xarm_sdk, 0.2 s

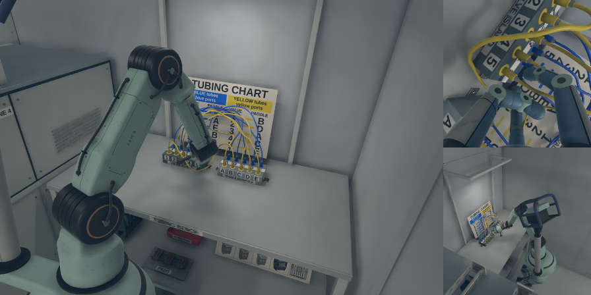R 548 -58 78, 74 35 -57, 57 13 81, 29, tips 0 28 102, 18 9 146, -18 9 145. Base. Camera -447 -423 712, 84 22 -49, 28 -96 4
arm.set_servo_cartesian([548.5, -58.4, 78.1, 125.2, -6.2, 111.1])
arm.set_gripper_position(174)
arm.move_thumb(0.0, 28.3, 101.5)
arm.move_index(17.5, 8.9, 145.6)
arm.move_middle(-17.7, 8.7, 145.3)
base.move(0.0, 0.0, 0.0)

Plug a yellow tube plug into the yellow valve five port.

arm.set_servo_cartesian([548.5, -58.3, 77.9, 125.2, -6.2, 111.1])
arm.set_gripper_position(171)
arm.move_thumb(0.0, 28.2, 102.2)
arm.move_index(16.8, 9.8, 146.4)
arm.move_middle(-16.3, 9.7, 146.1)
base.move(-0.1, 0.1, 0.0)
